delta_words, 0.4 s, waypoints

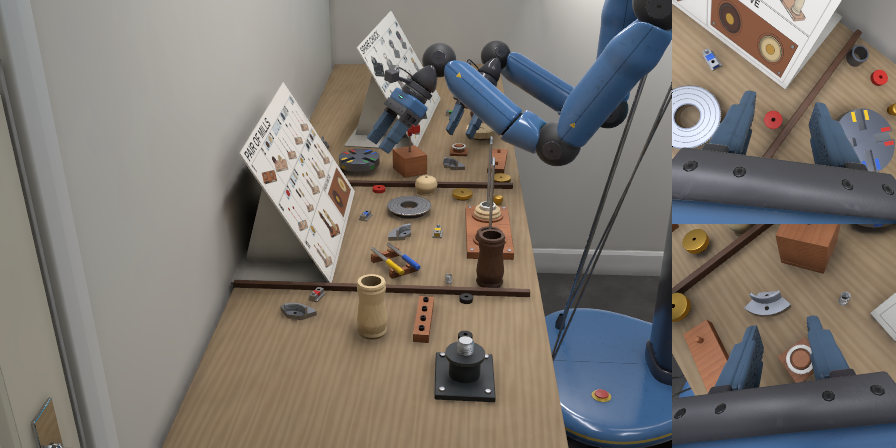R 284 727 1953, -46 68 -57, -78 0 63, 46. L 75 675 1762, -61 75 -25, -37 0 93, 56. Base. Camera 1614, -2 45 89, 100 4 0

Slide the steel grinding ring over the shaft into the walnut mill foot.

R right 0 L left 128 down 29 away 58 cw 11 tipleft 2 B500500500
